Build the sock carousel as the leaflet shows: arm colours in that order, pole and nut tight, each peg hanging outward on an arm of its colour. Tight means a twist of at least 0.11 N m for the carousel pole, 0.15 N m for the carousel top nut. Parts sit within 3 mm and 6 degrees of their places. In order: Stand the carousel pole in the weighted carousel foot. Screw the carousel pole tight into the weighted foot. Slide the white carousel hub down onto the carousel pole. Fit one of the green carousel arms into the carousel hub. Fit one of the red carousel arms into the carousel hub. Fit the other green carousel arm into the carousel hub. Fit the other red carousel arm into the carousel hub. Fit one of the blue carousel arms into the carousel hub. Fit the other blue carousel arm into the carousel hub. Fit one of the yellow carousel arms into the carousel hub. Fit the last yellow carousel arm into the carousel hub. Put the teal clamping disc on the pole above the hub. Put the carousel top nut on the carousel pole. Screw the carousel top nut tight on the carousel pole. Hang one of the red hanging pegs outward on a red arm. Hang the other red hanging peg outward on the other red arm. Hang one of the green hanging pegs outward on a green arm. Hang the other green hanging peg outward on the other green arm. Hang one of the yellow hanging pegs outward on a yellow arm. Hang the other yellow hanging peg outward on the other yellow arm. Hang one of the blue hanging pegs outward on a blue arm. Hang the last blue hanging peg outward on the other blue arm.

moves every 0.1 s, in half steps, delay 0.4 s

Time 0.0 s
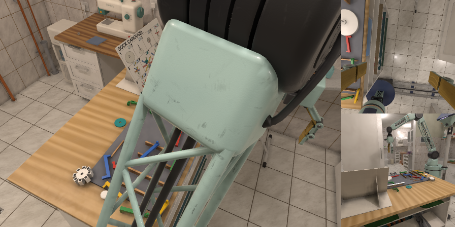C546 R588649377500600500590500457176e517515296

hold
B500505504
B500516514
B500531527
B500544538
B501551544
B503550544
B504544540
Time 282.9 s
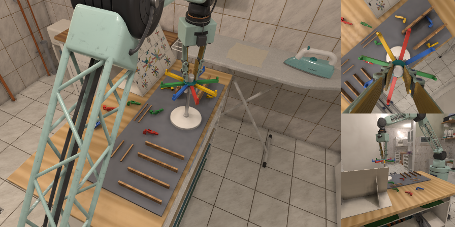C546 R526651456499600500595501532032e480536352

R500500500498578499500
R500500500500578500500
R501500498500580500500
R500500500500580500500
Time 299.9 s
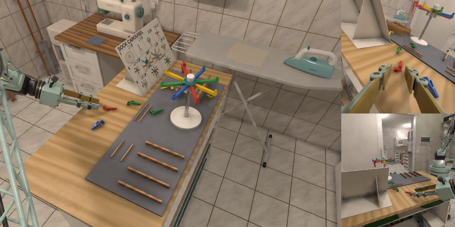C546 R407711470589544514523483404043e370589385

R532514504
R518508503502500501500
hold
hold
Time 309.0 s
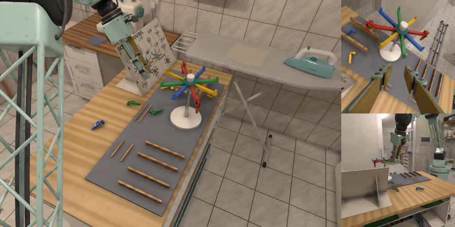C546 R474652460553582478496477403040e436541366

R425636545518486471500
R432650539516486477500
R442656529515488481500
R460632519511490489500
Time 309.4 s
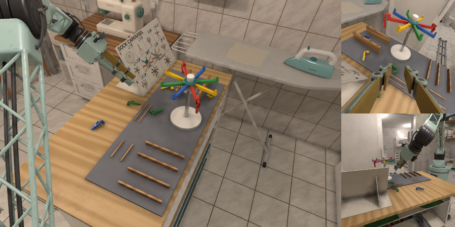C546 R454671471575565488496487401040e414557379

R477588507506492495500
R493542499504494501500
R500518500
hold
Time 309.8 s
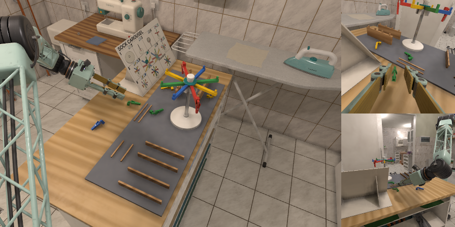C546 R439703479586550500502497400040e395581391

hold
R519512502
R536522503
R542524502
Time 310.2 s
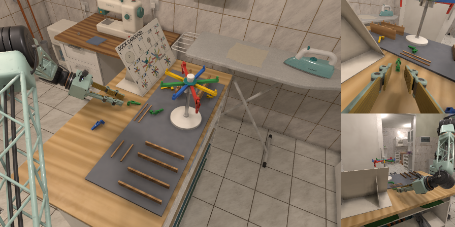C546 R438711480587548504505500400040e391590395

R530516500
R517508501
hold
hold
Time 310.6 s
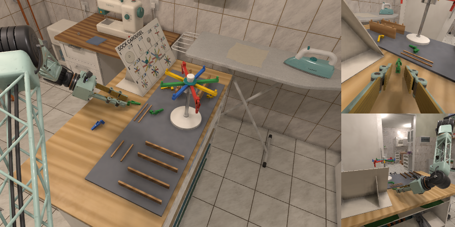C546 R443714480587549504505500400040e393590395

hold
R500502500499498502460
hold
R500500500500500500500
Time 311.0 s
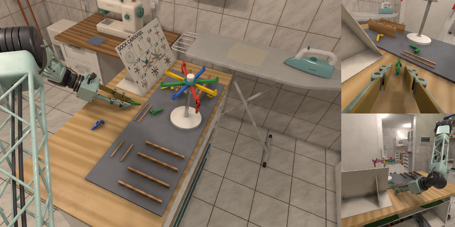C546 R446716480587549504505500400040e396591396

hold
hold
hold
hold
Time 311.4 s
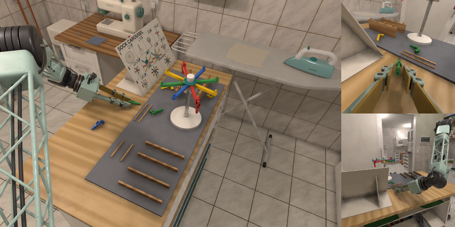C546 R446716480586550505506500400023e396590396

hold
R514462501498502506500
R530426503496504512500
R556416506492506527500
R580426511488508539500
R596424513489508547500
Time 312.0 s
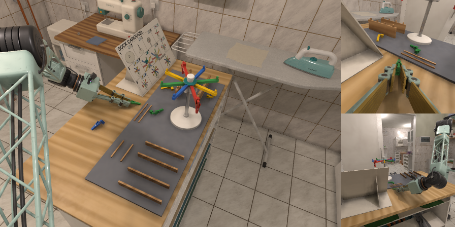C546 R446716480587550505506499400014e396590396

R597414519495504552500
R592406525501498554500
R588402530506496555500
R586398536511492551500
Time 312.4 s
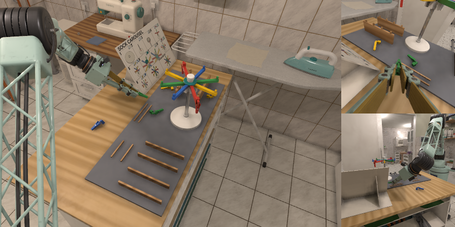C546 R457700482578563499503494400014e410575391

R583398539516490548500
R586398539520488543500
R589402539521486539500
R597412532519482535500
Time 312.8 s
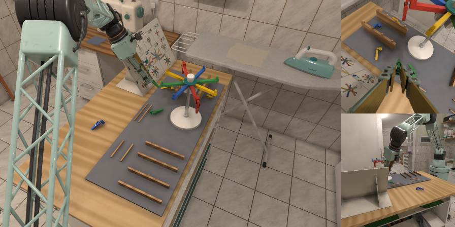C546 R479678488545589498506495400014e436558382

R607424525518480529500
R619436509516480522500
R626450494511482516500
R630466476505482509500
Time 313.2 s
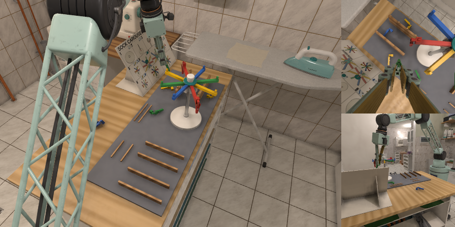C546 R497656496516598511515509401014e458551374

R628480462501484506500
R623488446496488505500
R618494432490492503500
R608504419484498505500
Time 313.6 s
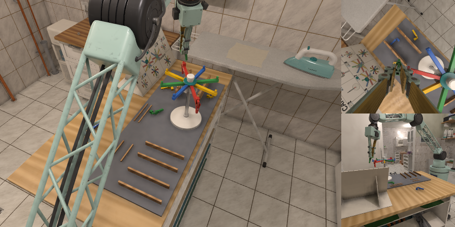C546 R519644497500598520525519405014e479553370

R594512408477504510500
R565520403472514516500
R533528409467520523500
R506536434470518520500
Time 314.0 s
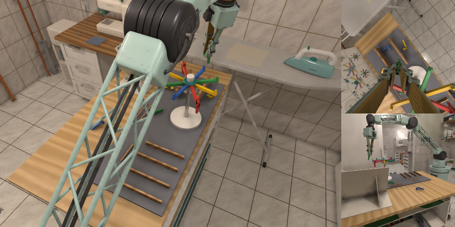C546 R549640484493598517534518408014e496557367

R493544464477514513500
R488528486487506507500
R494512495
R498502499497500500500
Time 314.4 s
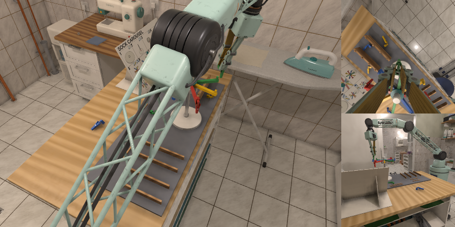C546 R561644465482598502522506403014e510565365

hold
hold
R500502500500498497500
R497502500501496493500
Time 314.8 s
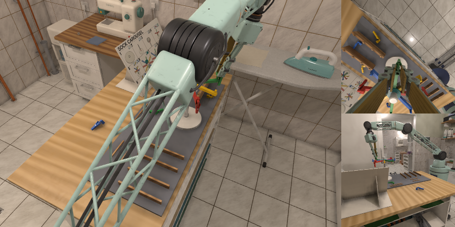C546 R559649462477597495518499402014e513571368

R497500500499496489500
R497498500499496489500
R499504502
R500510500500500497500
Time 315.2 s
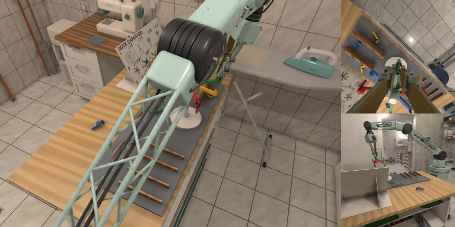C546 R560649462478597494518499402014e513571368

R500514500
R500512500
R500510500
R500514500
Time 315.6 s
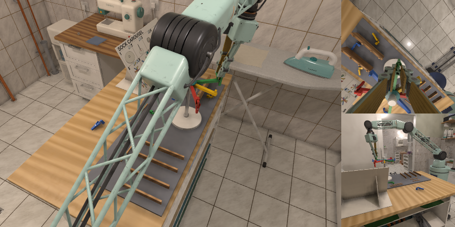C546 R559649462484598493521497402014e509568368

R500500500
hold
hold
hold
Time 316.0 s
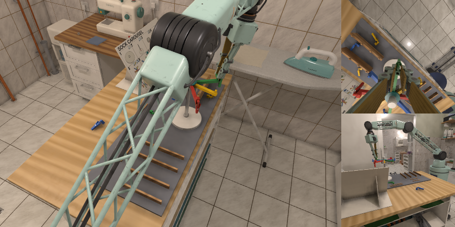C546 R559651462484598493520497402014e509567368

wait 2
R500500500
R502498501
hold
R500498503
R499500502
